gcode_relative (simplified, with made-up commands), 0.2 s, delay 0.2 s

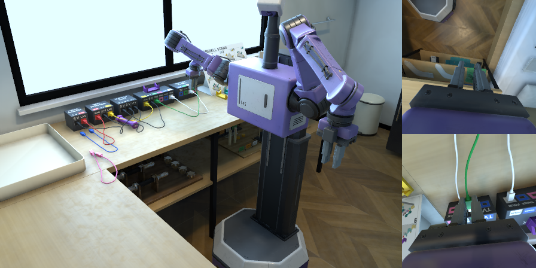R -81 -689 97, 0 -20 -98, 100 -2 0, 15. L 330 487 276, 0 0 -100, 0 100 0, 24. Base. Camera 1181 923 801, -57 -69 -45, -77 64 0

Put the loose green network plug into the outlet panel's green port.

T1 G91 G1 X0.2 Y-5.8 Z-4.4 A0.0 B0.0 C0.0 S0.0
